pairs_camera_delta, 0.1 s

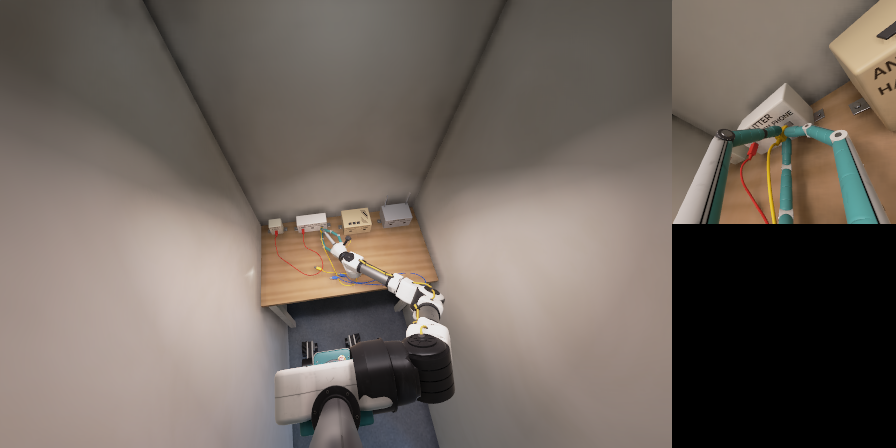R -70 36 1343, -52 -58 63, 33 54 77, 7, tips 0 -10 199, 6 4 197, -8 9 199. Base. Camera 1226, 0 -51 -86

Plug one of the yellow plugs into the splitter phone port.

position x=+0 y=-1 z=+3 rotation rx=-0.1 ry=-0.6 rz=-0.8 grip=-7 thumb thumb_x=+0 thumb_y=+11 thumb_z=-4 index index_x=-3 index_y=-2 index_z=-1 middle middle_x=+10 middle_y=-11 middle_z=-5 | base forward=+0 left=+0 turn_left=+0.0
